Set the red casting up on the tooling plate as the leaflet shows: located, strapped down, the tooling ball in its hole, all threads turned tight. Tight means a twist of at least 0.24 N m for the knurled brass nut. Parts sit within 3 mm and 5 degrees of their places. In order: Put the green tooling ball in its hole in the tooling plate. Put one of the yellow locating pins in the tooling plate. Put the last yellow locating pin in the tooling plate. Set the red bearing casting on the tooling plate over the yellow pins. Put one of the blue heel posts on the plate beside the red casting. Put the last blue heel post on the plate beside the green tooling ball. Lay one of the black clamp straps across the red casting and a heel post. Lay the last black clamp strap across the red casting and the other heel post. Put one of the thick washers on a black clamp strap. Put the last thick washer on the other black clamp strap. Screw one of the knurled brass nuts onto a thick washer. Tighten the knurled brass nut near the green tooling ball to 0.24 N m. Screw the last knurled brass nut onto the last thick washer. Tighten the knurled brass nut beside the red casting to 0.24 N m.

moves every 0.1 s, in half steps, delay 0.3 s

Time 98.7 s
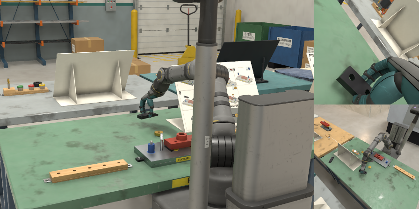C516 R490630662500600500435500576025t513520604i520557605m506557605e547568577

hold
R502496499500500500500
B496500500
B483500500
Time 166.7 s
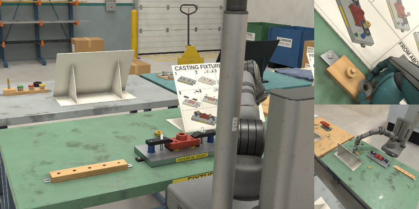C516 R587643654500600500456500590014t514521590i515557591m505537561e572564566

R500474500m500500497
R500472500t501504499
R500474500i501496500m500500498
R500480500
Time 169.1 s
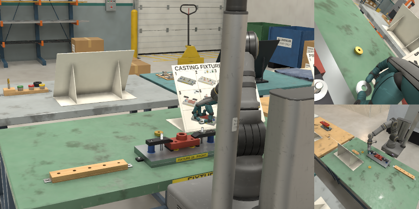C516 R543622614493600493423499564012t514522591i514556592m505538554e561538537

R390478403493468503500
R390482403493470503500
R396490407493470503500
R408502417493474503500
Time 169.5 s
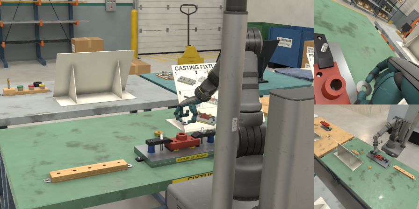C516 R525618598493599488413500550012t514522591i514556592m505538554e560534527

R434518441494482502500
R462532466497490503500
R483528485
hold
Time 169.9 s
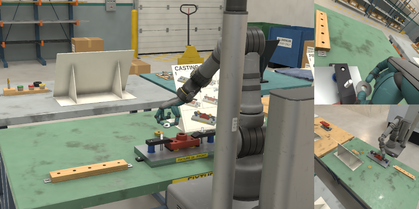C516 R508617583494598483406500535012t514522591i514556592m505538554e560533521

hold
hold
Rt500504499
hold
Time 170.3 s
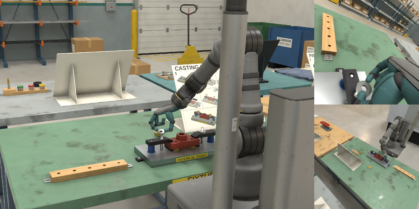C516 R505621580493598482406499533012t514522591i514556592m505538554e559533522

hold
hold
R503500503
hold
hold
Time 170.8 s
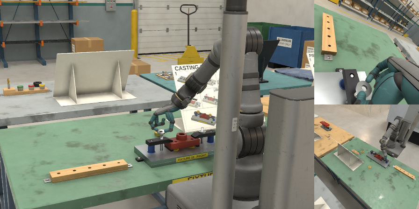C516 R505621580493598482406499533012t514522591i514556592m505538554e559533522

hold
hold
R501500502491498504500
R502500504480498509500
R502500504472500512500
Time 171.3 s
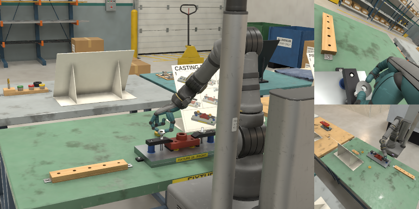C516 R505621580493598482406499533012t514522591i514556592m505538554e559533522

R502502504471500512500
R501500502478500509500
R501500502
hold
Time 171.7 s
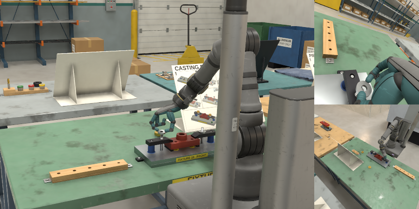C516 R505621580489595472405498532012t514522591i514555592m505538554e558534525

hold
hold
R498502501
R498504501498500501500
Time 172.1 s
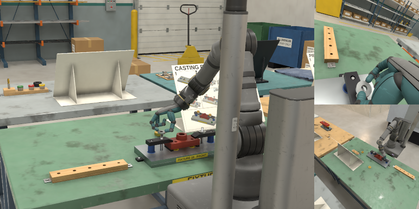C516 R505621580486593465405498532012t514522591i514555592m505538554e557535529

R498506501
R500508500
R501510502
R501514502
hold
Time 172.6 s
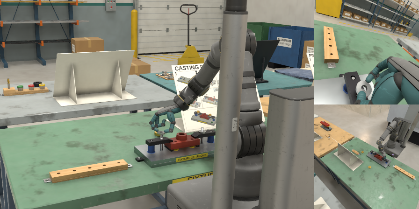C516 R505622580486592465405498532012t514522591i514555592m505538554e556535530

hold
hold
R500494500
R500486500
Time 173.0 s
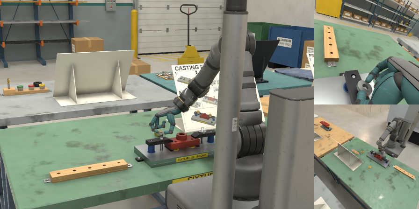C516 R505623580486592465405498532012t515522590i514555592m505538554e556536531

hold
R500494500
hold
hold
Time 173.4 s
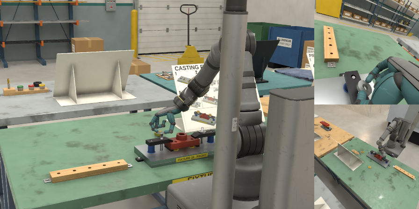C516 R505622580486592465405498532012t515522590i514555592m505538554e556536530

R501500502
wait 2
R502498499510500509500
R502498499523500518500
R504500498531500526500
R504500498533500527500
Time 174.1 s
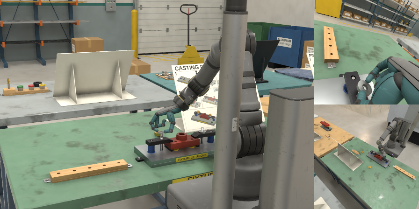C516 R505622580486592465405498532012t515522591i514555592m505538554e556536530

R503500501524500520500
R503500501
Rt499503499i501495497
hold
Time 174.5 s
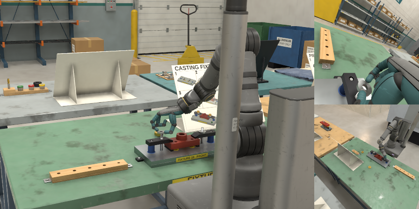C516 R504622580473594480407480530012t515522591i514555592m505538554e558534527

hold
hold
R500502500
R500504500
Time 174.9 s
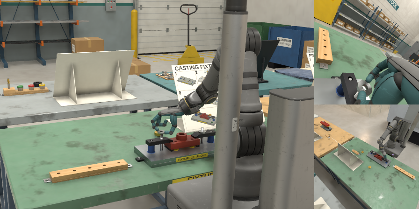C516 R505622581470594483408476530012t514522591i514555592m505538554e559534526

R500508500
R501510502
R501512502
hold
hold
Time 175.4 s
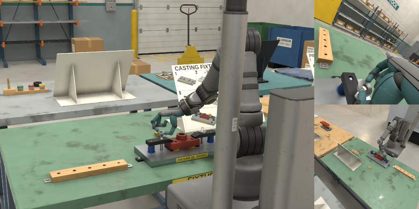C516 R505622580470594483408476530012t514522591i514555592m505538554e559534526

hold
Rt501503499i501496499
hold
hold
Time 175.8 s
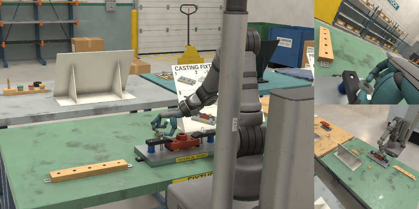C516 R505624580470594483408476530010t514524590i515554591m505538554e558535527

R502492499i500496499
R502486499t500501500
hold
R503494501t500502500i500497499
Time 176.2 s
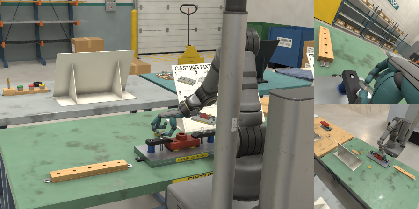C516 R504624581470594483408476530007t514526589i515553591m505538554e558535528

R501500502t500502500
Rt500502500i500498500
Rt500502501i500497501m500499508
Rt500503501
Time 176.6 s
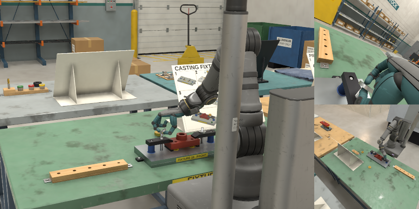C516 R505622580470594483408476530004t515527589i515550590m505538554e559534526

Rt500504501i500499501
Ri500502501
R491496508502500499500t500504500
R476490521504500494500t500501499i500498499
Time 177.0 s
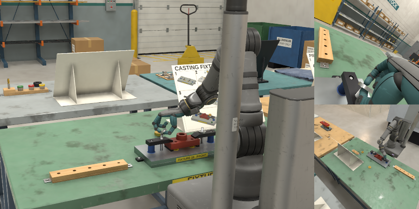C516 R505622580470594483408476530000t515529590i516547591m505536560e559534526

R454494541509500485500t501502498i501495498m500500498
R432510566512500477500m500500497
R411532583516502471500t500502499
R399550595519502468500t500503499m500500497
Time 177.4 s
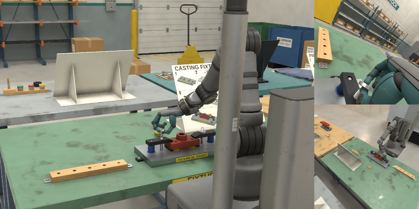C516 R504622581471594484407476529000t515531590i515549592m505537562e558534527

R398566593519502468500
R408578585518500471500m500500497
R430582565515500479500i500496498
R457578542510500487500
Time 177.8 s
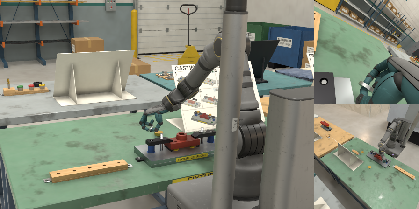C516 R492626593485598491405488528000t515531590i516547592m505537559e552538535

R480558519m500500498
R494534507
hold
hold
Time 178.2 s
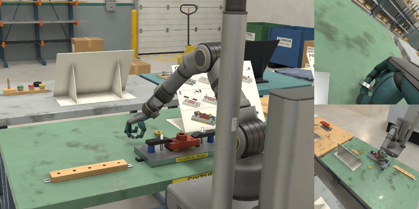C516 R479639605499600499404500527000t515531590i516546592m505537556e540548546

hold
hold
R501506502
R501510502e492504501
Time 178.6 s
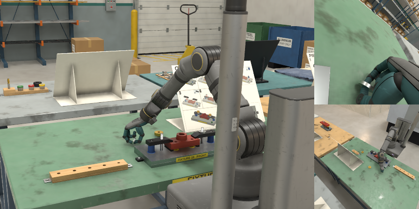C516 R478643606500600500404500527000t515531589i516546592m505537554e539550549

hold
hold
hold
hold
R504500498i501497498
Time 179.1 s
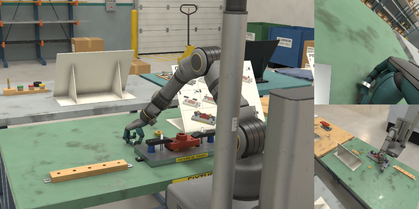C516 R479644606500600500404500528000t515531589i516546592m505537554e538551549

R506500499t500501500i500499500
R508498499t500499500i500501500
R510498498t500498500
R510498498t500497500i500502500
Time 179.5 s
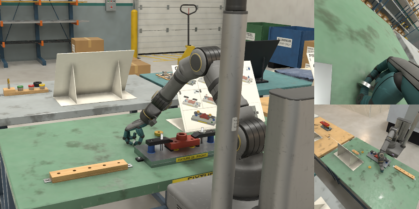C516 R479644606500600500404500528000t515531589i516546592m505537554e538551549

R510498498t500497500i500503500
R510498498t500494500i499507500m500500501
R510498498t499490501i498512499m500500504
R508498499t499490500i498511499m500500505
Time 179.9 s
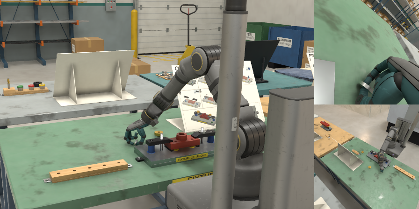C516 R480644606500600500404500528001t515529590i516548592m505537554e539550549

R508498499t499491501m500500505
Rm500500504
Rm500500503
Rt500499500
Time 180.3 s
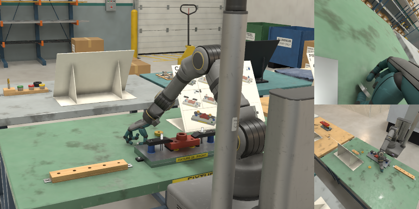C516 R481644605500600500404500528017t514519590i514560591m505537559e540549548

hold
hold
R506500499
R512500497
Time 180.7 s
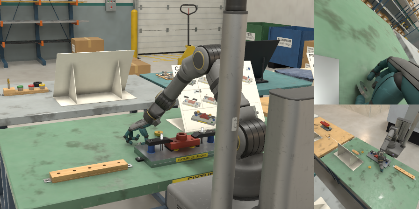C516 R482644605500600500404500528021t514515591i514561591m505537562e540549548

R514500496
R514500496t500501500
R510498498
hold
hold
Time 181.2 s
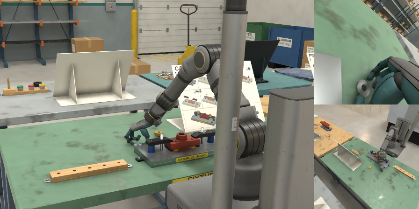C516 R483644605500600500404500528021t514515591i514561591m505537562e541549548

hold
R496502502
R493502503
R491506504
R495506504
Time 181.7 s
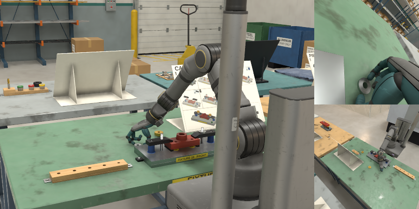C516 R484644604500600500404500528020t514516591i514561591m505537562e542548548

hold
R501502502
Ri500501501
hold
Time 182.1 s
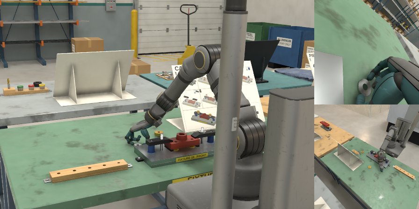C516 R483645605500600500404500528020t514516591i514561591m505537562e541549548

Rt500501500
hold
Rt500505500i500496501
hold
Ri500495500
Rt501503500i501495500
Ri501495500
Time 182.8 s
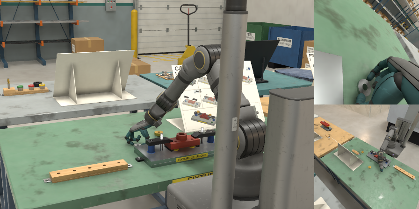C516 R483645605500600500404500528017t514519591i514560591m505537562e541549548

Rt500498500i500499500
Rt500501499i500498499m500500498
Rm500500497
R502498499t500504499i500496499
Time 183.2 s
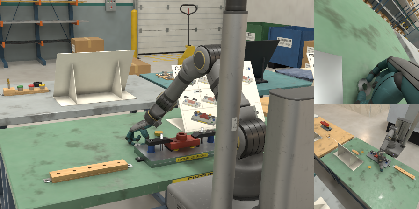C516 R483645605500600500404500528013t514521591i515556592m505537562e541549548

R502492499m500500497
R500486500i501496499
R501478502t500504499m500500497
R501472502
R501470502
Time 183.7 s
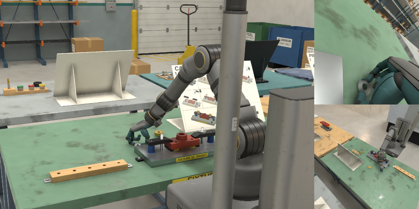C516 R483644605500600500404500528012t514521591i514556591m505537558e541549548

R500476500i500496499m500500498
hold
hold
hold
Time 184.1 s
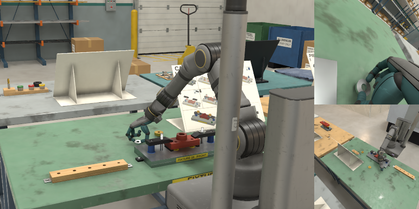C516 R483640605500600500404500528012t514522591i515556591m505537556e541548547

hold
R505474496
R512450488
R531422470496500500500
R552412448491500499500
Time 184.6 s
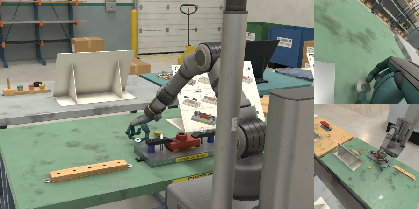C516 R483639605500600500404500528012t514522591i514556592m505537555e541547546

R571412426487500499500
R584422412484500498500
R590438405484500498500
R585460409484500498500
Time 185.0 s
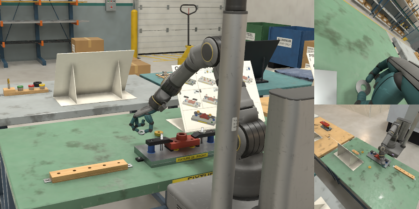C516 R488627599500600498404500528012t514522591i514555592m505537555e545541539

R563492434
R537518460490500498500
R516526482
R507518495
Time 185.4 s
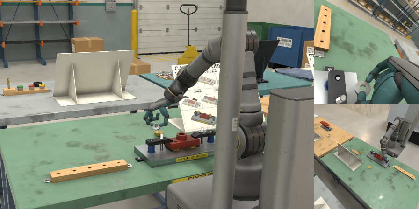C516 R502618584500599490404503528012t514522591i514555592m505537555e556534524

hold
hold
hold
R501496502487500505500
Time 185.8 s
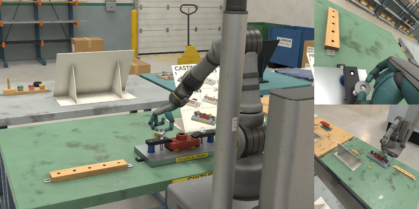C516 R505621581501599487404504528012t514522591i514556592m505537555e558533521

R503494501472500512500
R503494503460500519500
R504500505457500521500
R505502507457500521500
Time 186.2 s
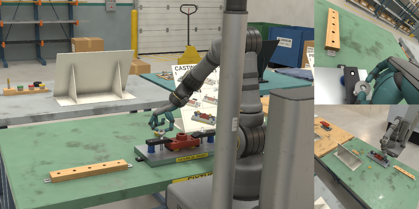C516 R505621581500599484404504528012t514522591i514555592m505537555e558533522

R503504507462500518500
R502504506475500513500
hold
R501500502494500502500
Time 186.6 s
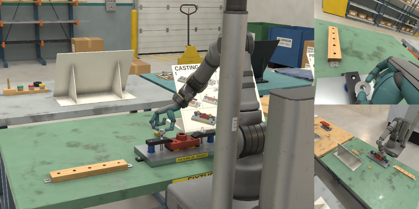C516 R505620580489591461404500527012t514522591i514555592m505537555e555536530

hold
hold
hold
R501500497
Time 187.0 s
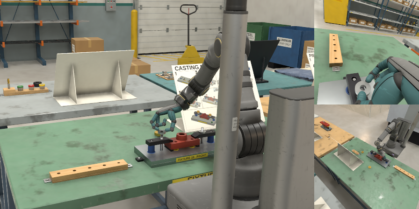C516 R505621581486587454404499527012t514522591i514555592m505537555e554538535

hold
R501502497
hold
R500504500
R501506502
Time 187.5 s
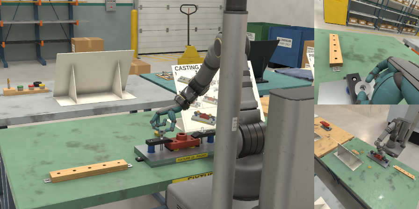C516 R505621580486587453404499527012t514522591i514556592m505537555e554538535

R501506502
R501508502
hold
hold
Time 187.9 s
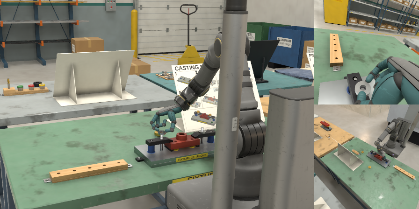C516 R505621580486587453404499527012t514522591i514556592m505537555e554538535

hold
hold
R500504500
R500508500
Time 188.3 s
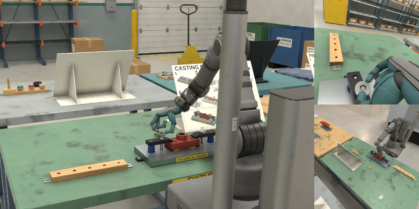C516 R505622580486587453404499527012t514522591i514556592m505537555e553538536

R500514500
R500516500
R500514500
R500512500
hold
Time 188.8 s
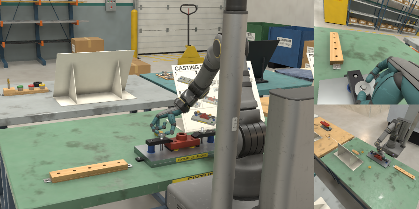C516 R505624580486587453404499527012t514522591i514556592m505537555e553538536

hold
hold
hold
hold
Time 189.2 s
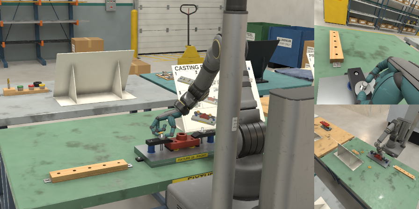C516 R505626580486587453404499527012t514522591i514556592m505537555e553539538

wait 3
Rt500502499i500498499
Rt501500500i500499500
Rt500499500i500501500
Rt500498500i500502500
R500500500t499497500i499503500
Rt499493500i499508500m500500503
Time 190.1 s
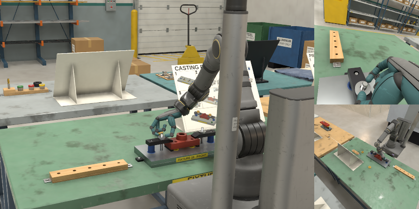C516 R505626580486587453404499527012t514522591i514556592m505537555e553539538

Rt499495500m500500505
Rm500500505
Ri500501499m500500505
hold
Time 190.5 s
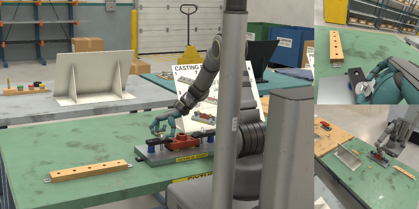C516 R505626580486587453404499527020t513517591i514561592m505536556e553539538

hold
hold
R501488517504500498500
R499476539510500498500
R497476575521502493500
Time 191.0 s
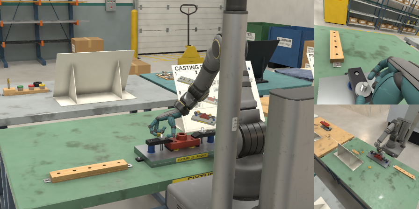C516 R505626580486587453404499527022t513515591i513563591m505536562e553539538

R495484606528504490500
R494496630535504490500
R493504642538504488500e471536549
R493510647540506487500
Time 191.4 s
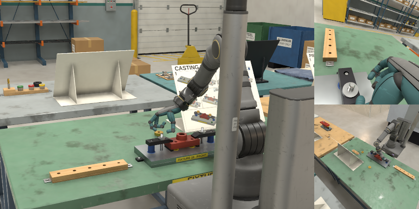C516 R505623587487590459404499527022t513515591i513563591m505536562e552539538

R492514645540506487500
R492520640538506488500
R494526630537504489500
R496532599528504490500
